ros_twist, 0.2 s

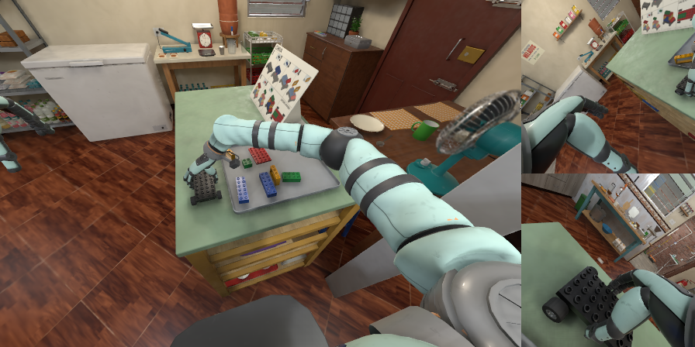R 532 37 31, 0 0 -100, -3 100 0, 59, tips 13 5 105, 18 76 105, 3 76 105. L 475 280 278, 0 0 -100, -100 0 0, 81, tips 13 10 103, 18 -89 104, 3 -89 105. Base. Head -17 41. Camera 143 -22 482, 63 -22 -74, -28 -96 4

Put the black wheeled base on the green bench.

right_twist: {linear: {x: 0.000, y: 0.000, z: 0.000}, angular: {x: 0.00, y: 0.00, z: 0.00}}
right_gripper: {position: 0.081}
right_thumb: {thumb_x: -0.002, thumb_y: -0.163, thumb_z: -0.029}
right_index: {index_x: 0.001, index_y: 0.145, index_z: -0.048}
right_middle: {middle_x: 0.000, middle_y: 0.109, middle_z: -0.026}
left_twist: {linear: {x: 0.000, y: 0.000, z: 0.000}, angular: {x: 0.00, y: 0.00, z: 0.00}}
left_gripper: {position: 0.081}
left_thumb: {thumb_x: 0.000, thumb_y: 0.000, thumb_z: 0.000}
left_index: {index_x: 0.000, index_y: 0.000, index_z: 0.000}
left_middle: {middle_x: 0.000, middle_y: 0.000, middle_z: 0.000}
cmd_vel: {linear: {x: 0.000, y: 0.000}, angular: {z: 0.00}}
head: {pan: 0.00, tilt: 0.00}
